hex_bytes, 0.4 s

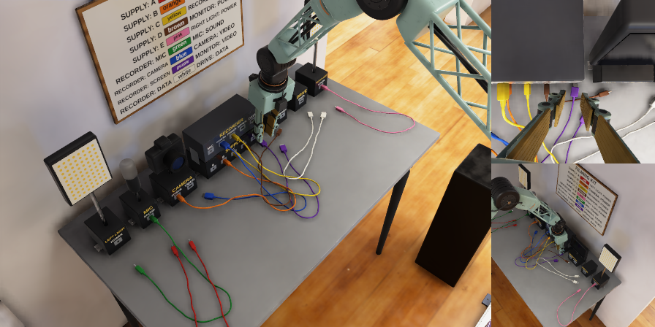R 16 1094 1142, -11 99 13, 79 1 61, 36. Base. Camera 1168, -3 74 67, 100 4 0

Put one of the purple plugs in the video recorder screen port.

804828827800800800CB9800800800
